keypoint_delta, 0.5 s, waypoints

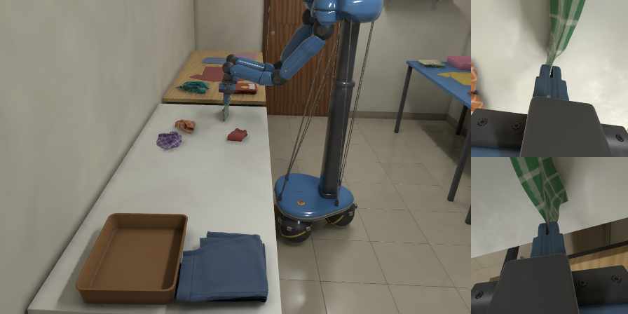R -28 829 2571, -7 100 1, -99 -7 12, 2. L -47 830 2375, -7 100 2, 99 7 -11, 2. Base. Camera 950, 1 45 89, 100 -2 0

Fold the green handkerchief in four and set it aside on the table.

R527493500488499506500498515 L472491523495501503491498520 B500500500
